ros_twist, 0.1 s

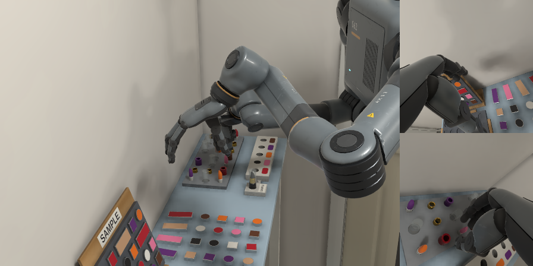R 417 -314 83, 0 1 -100, 37 -93 -1, 27, tips 17 25 124, 25 69 125, 6 68 125, -13 40 67. L 515 66 274, 0 0 -100, -100 2 0, 96, tips 17 13 122, 29 -106 123, 6 -107 125, -18 -107 121. Base. Camera 569 1159 821, -5 -91 -42, -100 7 -4

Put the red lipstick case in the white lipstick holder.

right_twist: {linear: {x: 0.017, y: 0.024, z: 0.005}, angular: {x: 0.03, y: -0.02, z: 0.08}}
right_gripper: {position: 0.028}
right_thumb: {thumb_x: 0.000, thumb_y: 0.000, thumb_z: 0.000}
right_index: {index_x: 0.000, index_y: 0.000, index_z: 0.000}
right_middle: {middle_x: 0.000, middle_y: 0.000, middle_z: 0.000}
right_ring: {ring_x: 0.000, ring_y: 0.000, ring_z: 0.000}
left_twist: {linear: {x: 0.003, y: 0.011, z: 0.004}, angular: {x: 0.00, y: -0.01, z: 0.09}}
left_gripper: {position: 0.096}
left_thumb: {thumb_x: 0.000, thumb_y: 0.000, thumb_z: 0.000}
left_index: {index_x: 0.000, index_y: 0.000, index_z: 0.000}
left_middle: {middle_x: 0.000, middle_y: 0.000, middle_z: 0.000}
left_ring: {ring_x: 0.000, ring_y: 0.000, ring_z: 0.000}
cmd_vel: {linear: {x: 0.002, y: 0.000}, angular: {z: -0.04}}
